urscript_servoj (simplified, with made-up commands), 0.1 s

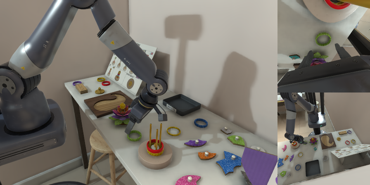R joints 32 50 87 12 65 21, 410 -163 854, -21 36 -91, -87 -50 0, 77. Torso joints 512. Base. Camera 127 -690 1286, 45 78 -44, 86 -50 0
servoj([0.5498, 0.8709, 1.5259, 0.2177, 1.1382, 0.3667])
rq_move(77)
set_torso([0.512])
set_base([0.000, 0.000, 0.0000])

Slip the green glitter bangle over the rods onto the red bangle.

servoj([0.5607, 0.9046, 1.5197, 0.2159, 1.1128, 0.3522])
set_base([0.000, 0.000, -0.0001])
